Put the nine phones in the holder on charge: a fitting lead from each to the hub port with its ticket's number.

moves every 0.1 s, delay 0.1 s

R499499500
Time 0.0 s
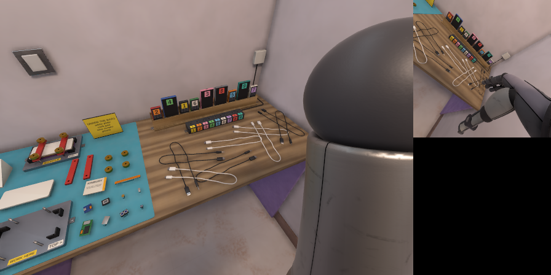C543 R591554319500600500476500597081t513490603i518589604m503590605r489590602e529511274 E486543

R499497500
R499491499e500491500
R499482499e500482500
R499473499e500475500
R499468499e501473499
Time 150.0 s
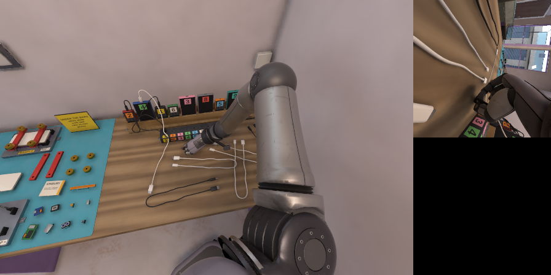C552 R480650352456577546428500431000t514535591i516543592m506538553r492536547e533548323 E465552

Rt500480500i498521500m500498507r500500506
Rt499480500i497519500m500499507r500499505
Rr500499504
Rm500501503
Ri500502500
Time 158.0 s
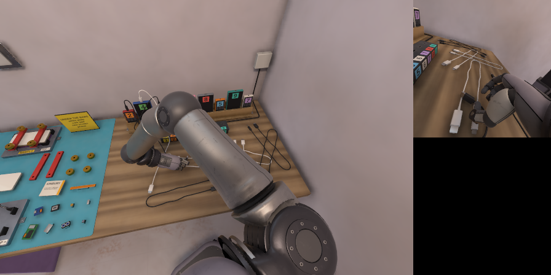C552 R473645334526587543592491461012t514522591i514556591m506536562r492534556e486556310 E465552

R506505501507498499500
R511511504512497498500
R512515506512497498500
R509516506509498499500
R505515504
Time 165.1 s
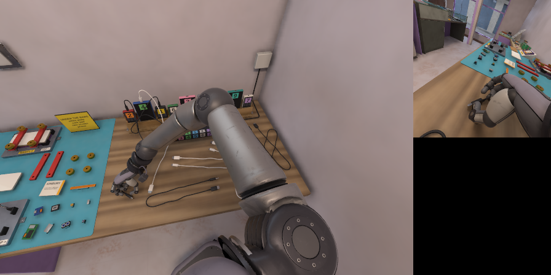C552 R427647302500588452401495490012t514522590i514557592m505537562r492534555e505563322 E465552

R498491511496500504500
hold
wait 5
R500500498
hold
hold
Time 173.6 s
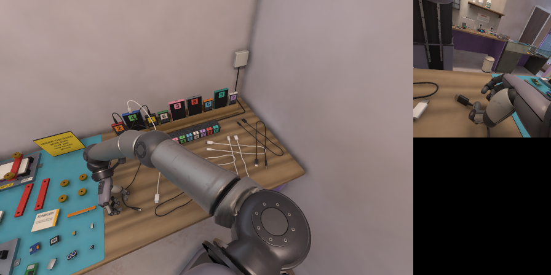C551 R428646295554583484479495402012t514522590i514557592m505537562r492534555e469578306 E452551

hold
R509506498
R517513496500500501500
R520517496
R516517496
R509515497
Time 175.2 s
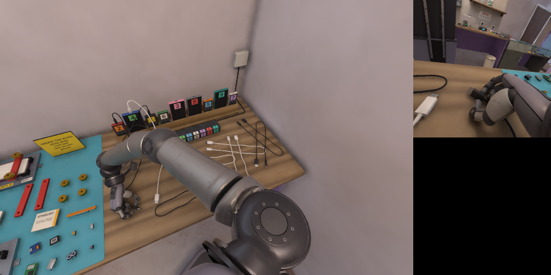C551 R435655293553583484479495402006t516526590i515552592m505537562r492534555e472579309 E452551

Ri501495500
Rt499502501i501495500
Rt499502501i501495500
Rt499498500i500495499
Rt499503499i500496498
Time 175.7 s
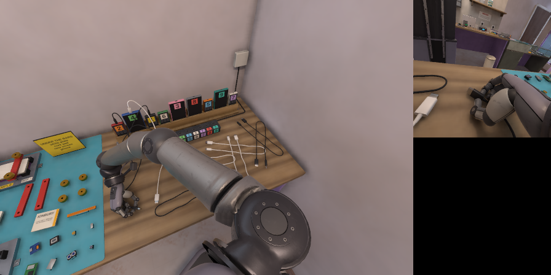C551 R435654293553583484479495402002t516527591i516545592m505537562r492534555e472579309 E452551

Rt500511495i502491494m500500498r500500498
Rt501517492i503486490m500500497
Rt501518490i503485489r500500497
R501498499m500500497
R501494499r500500498
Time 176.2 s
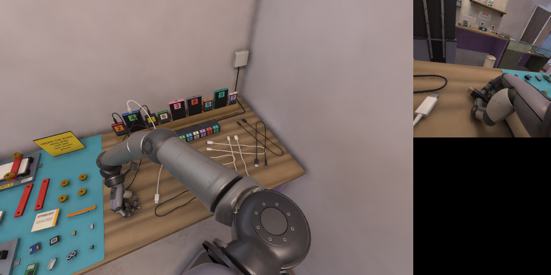C551 R435655293553583484479495402000t515529590i516544591m506537560r492534553e472579309 E452551

R500487499t502515492i503487491m500500497r500500498
R500480499t501510495i501490494r500500498
R500480499t501507496i501493496m500500497r500500498
Rr500500498
Rt501508496m500500498r500500498
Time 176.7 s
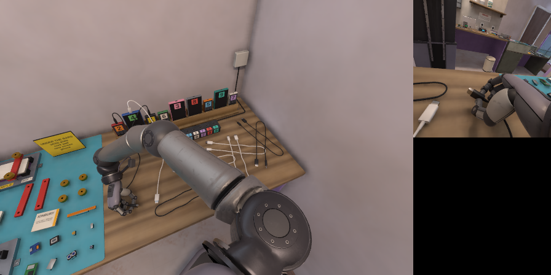C551 R435649293553583484479495402000t515529590i517544591m506537555r492534550e473574311 E452551

R500498499m500501498r500501498
hold
hold
hold
R500491502500504503500t501510495i502492495r499501499
R500484505499510507500t501513493i502489493
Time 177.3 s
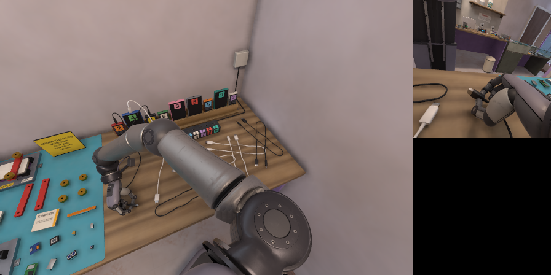C551 R435647294553583483478494403000t515529590i516544591m506538553r492535547e474572312 E452551

R500483510497522513500
R501488512496533519500t502514493i503488493
R502493515498541522500t502515492i503487491
R503495516501544522500
R503497518505546520500t502517490i503485489
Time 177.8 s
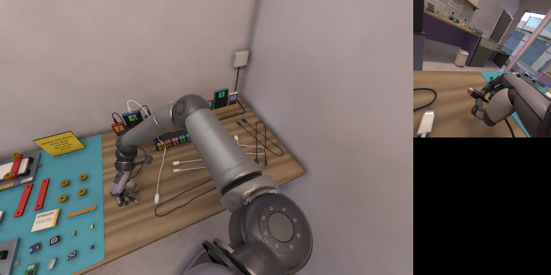C551 R434643299515592464439481423000t515529590i516544591m506538553r491536547e497564326 E452551

R503498519508546518500m500500499
R503498521512545515500t502513493i503488492
R504498524516543513500
R506497527520541509500
R507496531524539506500
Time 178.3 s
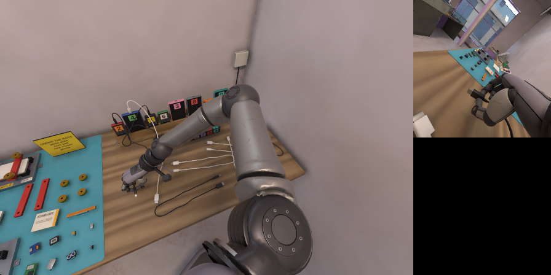C551 R434643310475596487408472472000t515529590i516544591m506538552r491536547e524563331 E452551

R509494535527537502500t502515492i503487491
R511492539529536499500t502517490i504485489e496484498
R514490543530536494500t502520488i504483487e481481497
R516488545530538489500t503522485i505481484e467481496
R517487547529539484500t503524483i505479481e456481494
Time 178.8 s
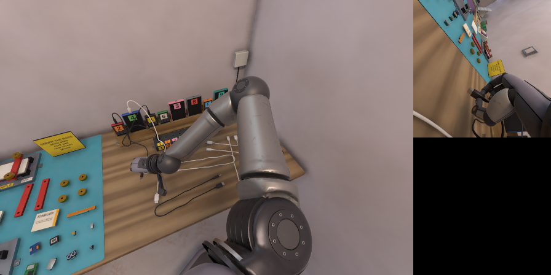C551 R440639329486591540404478516000t515529590i516544591m506538552r491536547e522555330 E452551

R516486549528540481500t504525481i506477479e449486492
R516486550526540479500
R516487551524540477500
R515490551521540475500
R514492552519540475500
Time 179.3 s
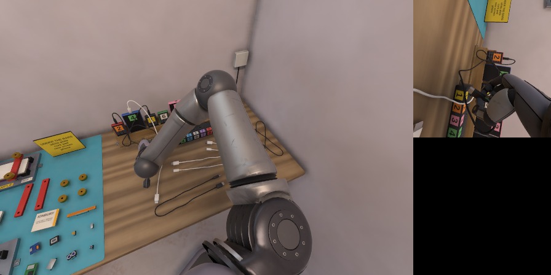C551 R450633352544565562424491564000t514530590i516544592m506538552r491536547e500552325 E452551

R511498549516536477500
R508503544513530480500
R504510536509519487500
R500513527
R499511516t505525482i506477480
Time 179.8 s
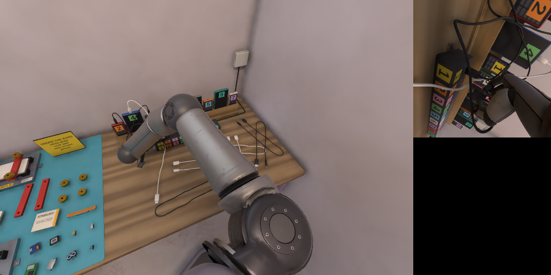C551 R455634369580539546452494588000t514530590i516544592m506538552r491536547e486562320 E452551

Rt504521486i505480484r500501499
R500501501500500500500t503517490i504483488m500501499
R499500499t502514492i503486491
hold
Rm500500501
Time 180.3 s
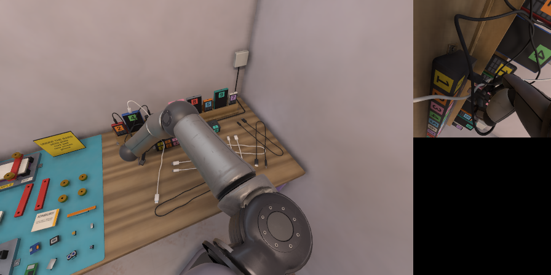C551 R455636373580539545453494588000t514529591i516544592m506539551r491537546e484567320 E452551

hold
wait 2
R501503499501500498500
R502505499501500496500
R502505499501500496500
hold
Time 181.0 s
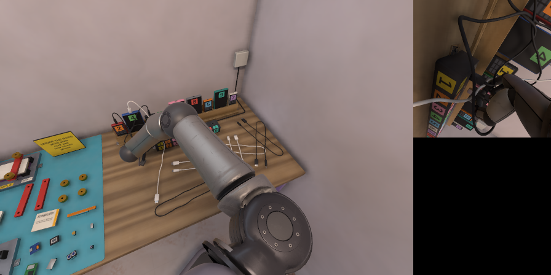C551 R455637373581536546453494588000t514529591i516544592m506539552r491537546e483568319 E452551

hold
hold
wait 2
R499500499
R499501499t502514493i503487492m500499500r500500501
Rt502513494i503488493
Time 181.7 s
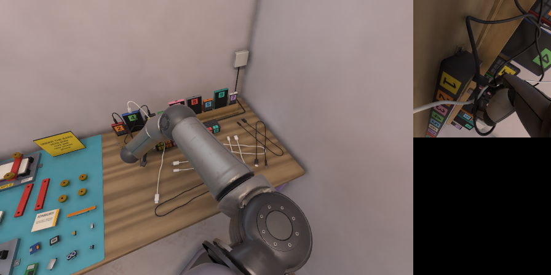C551 R455638373582535546453495588000t514529591i516544592m506538552r491537546e483569319 E452551

R500501498t501512494i502489493
R500502499
R500504499
R500505499500499501500t502511494i502490493
R500505498501499501500t502512494i502489493
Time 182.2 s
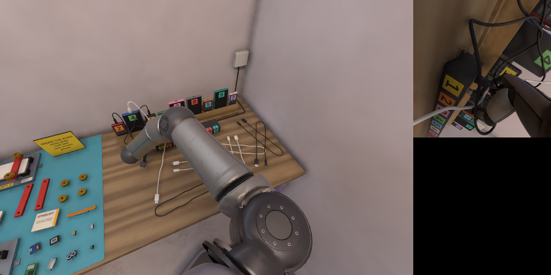C551 R455639373581536546453494588000t514529591i516544592m506538552r491537547e482570319 E452551

R501504498t502514493i502487492
Rt503515491i503486490
R500503499500500500500t503517490i503484488
Rt504518489i504483487
Rt504520488i504482486
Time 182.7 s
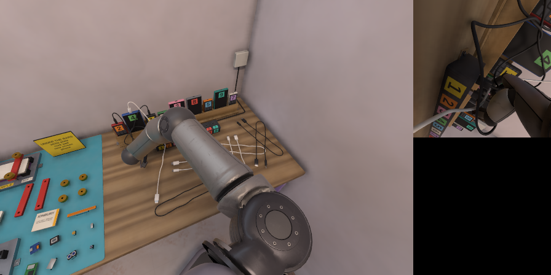C551 R455640373581536547452493588000t513529591i516544592m506538552r491537547e482570319 E452551

Rt505523485i505480483
Rt506527479i506476476m500500501
R501502499500500500500t507528478i507475475
R501504499501500502500
R501506499502500504500
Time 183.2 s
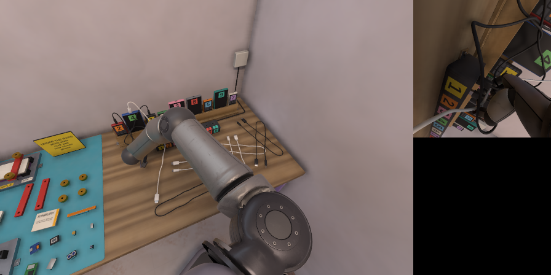C551 R455640373580537547453492588000t513531591i516544592m506538553r491537547e482570319 E452551

R500507498503499505500
R501509498503499506500
R501510498503500506500
R501512498503500506500
R501513498502500505500
